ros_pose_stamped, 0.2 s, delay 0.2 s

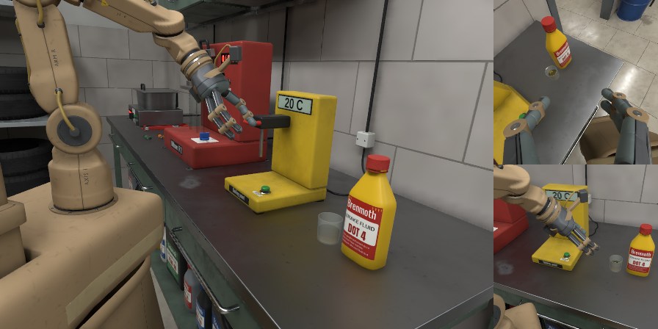R 161 -283 1143, -3 -67 -74, -99 12 -7, 70, tips 0 -43 123, 10 41 124, -10 41 124. Camera -411 -453 1244, 92 25 -29, 28 -96 4
pose: {position: {x: 0.1611, y: -0.2827, z: 1.1429}, orientation: {x: 0.609, y: -0.706, z: 0.262, w: 0.249}}
gripper: {position: 0.0702}
thumb: {thumb_x: 0.0000, thumb_y: -0.0432, thumb_z: 0.1231}
index: {index_x: 0.0097, index_y: 0.0414, index_z: 0.1235}
middle: {middle_x: -0.0097, middle_y: 0.0414, middle_z: 0.1235}

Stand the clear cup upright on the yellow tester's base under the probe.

pose: {position: {x: 0.1759, y: -0.3327, z: 1.0843}, orientation: {x: 0.692, y: -0.633, z: 0.300, w: 0.175}}
gripper: {position: 0.0771}
thumb: {thumb_x: 0.0000, thumb_y: -0.0464, thumb_z: 0.1226}
index: {index_x: 0.0097, index_y: 0.0454, index_z: 0.1237}
middle: {middle_x: -0.0097, middle_y: 0.0454, middle_z: 0.1237}
